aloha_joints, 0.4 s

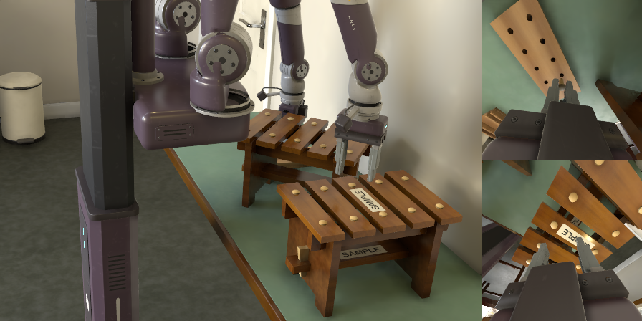R joints 23 -2 56 103 0 23 -69, 321 -299 253, 0 0 -100, 72 -70 0, 56. L joints 10 47 45 75 1 13 -52, 424 254 77, 0 -1 -100, -64 -76 0, 14. Torso joints 843. Base. Camera -352 -1385 842, 33 85 -42, 94 -34 5
[0.182, 0.813, 0.784, 1.317, 0.026, 0.228, -0.907, 0.15, 0.401, -0.041, 0.972, 1.803, -0.002, 0.402, -1.197, 0.60, 0.843, 0.000, 0.000, 0.000]

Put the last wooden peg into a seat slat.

[0.135, 0.574, 0.806, 1.514, -0.024, 0.256, -0.933, 0.00, 0.402, -0.042, 0.972, 1.804, -0.001, 0.401, -1.199, 0.60, 0.843, 0.000, 0.000, 0.000]
